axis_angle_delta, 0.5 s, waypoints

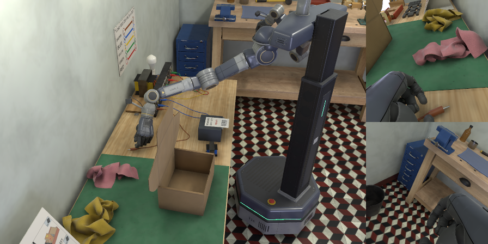R 451 -299 195, 13 17 -98, 78 -62 -1, 9, tips 18 30 107, 18 64 108, 6 43 74, -10 40 66, -22 40 59. L 341 820 28, 24 34 -91, 82 -57 0, 9, tips 17 -30 106, 18 -65 108, 7 -44 74, -10 -40 66, -21 -39 60. Base. Camera -757 1614 1089, 58 -58 -57, -72 -70 -1

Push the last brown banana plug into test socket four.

right position: 0.0 0.0 0.0; gripper: 0.9; thumb: 0.0 0.0 0.0; index: 0.0 0.0 0.0; middle: 0.0 0.0 0.0; ring: 0.0 0.0 0.0; little: 0.1 0.0 0.0
left position: -0.2 0.5 -1.0; rotation: 1.00 0.01 0.03 0.4; gripper: 0.9; thumb: 0.0 0.0 0.0; index: -0.1 0.0 0.0; middle: 0.0 0.0 0.0; ring: 0.0 0.0 0.0; little: 0.0 0.0 0.0
base: 0.0 0.0 0.0
